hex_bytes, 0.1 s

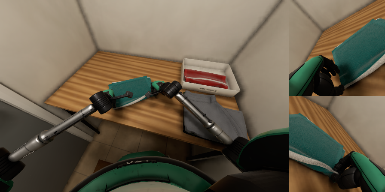R 61 494 388, -5 99 13, -30 -14 94, 0, tips 18 43 123, 21 60 127, 4 56 126, -12 50 122, -27 51 109. L -179 465 299, -4 100 8, 34 8 -94, 32, tips 15 -24 124, 21 -71 125, 4 -72 125, -13 -72 121, -28 -74 109. Base. Head -7 49. Camera 529, -1 80 60, 100 1 0

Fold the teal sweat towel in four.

800800800800800800FFF80080080080080080080080080080080080080080080080980C82E8167F57DFBC98057B77F38008217FA80080D7FA8008138007FF812800800800800800800
